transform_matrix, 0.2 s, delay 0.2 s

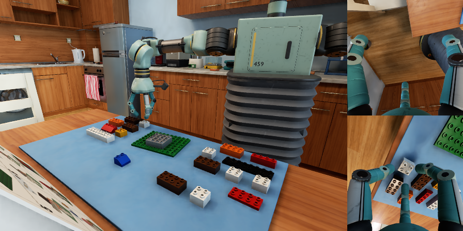R 274 -466 815, 0 0 -100, 96 -30 0, 47, tips 0 -32 146, 27 15 146, -27 16 146. L 496 300 1010, 0 0 -100, 0 -100 0, 142, tips 0 82 147, 71 -41 147, -71 -41 147. Base. Camera 945 -98 1050, -90 -32 -31, -34 94 0
right matrix: 0.296 0.955 0.000 0.274 0.955 -0.296 0.002 -0.466 0.002 0.000 -1.000 0.815; gripper: 0.047; thumb: 0.000 -0.032 0.146; index: 0.027 0.015 0.146; middle: -0.027 0.016 0.146
left matrix: 1.000 0.000 -0.002 0.496 0.000 -1.000 0.000 0.300 -0.002 0.000 -1.000 1.010; gripper: 0.142; thumb: 0.000 0.082 0.147; index: 0.071 -0.041 0.147; middle: -0.071 -0.041 0.147
base: 0.000 0.000 0.000

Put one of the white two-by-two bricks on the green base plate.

right matrix: 0.297 0.955 0.000 0.273 0.955 -0.297 0.003 -0.466 0.003 -0.001 -1.000 0.783; index: 0.028 0.015 0.146
left matrix: 1.000 0.000 -0.001 0.496 0.000 -1.000 0.000 0.300 -0.001 0.000 -1.000 1.010
